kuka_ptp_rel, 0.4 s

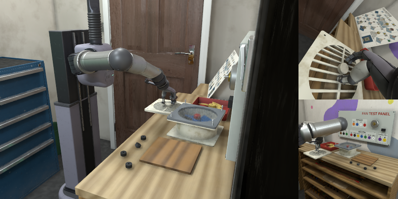R joints 103 23 65 113 -113 -36 44, 421 110 27, 0 0 -100, 51 86 0, 49, tips 13 8 104, 20 70 105, 5 70 105, -8 34 56. Torso joints 696. Base. Camera 777 -1035 463, -36 87 -33, 92 38 0

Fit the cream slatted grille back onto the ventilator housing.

PTP_REL {A1 -0.31, A2 -0.16, A3 -0.10, A4 -0.19, A5 -0.59, A6 0.01, A7 0.57}
GRIP(47.0)
SET_thumb({thumb_x -0.1, thumb_y 4.7, thumb_z 0.0})
SET_index({index_x 0.1, index_y -4.6, index_z 0.0})
SET_middle({middle_x 0.0, middle_y -3.7, middle_z 0.5})
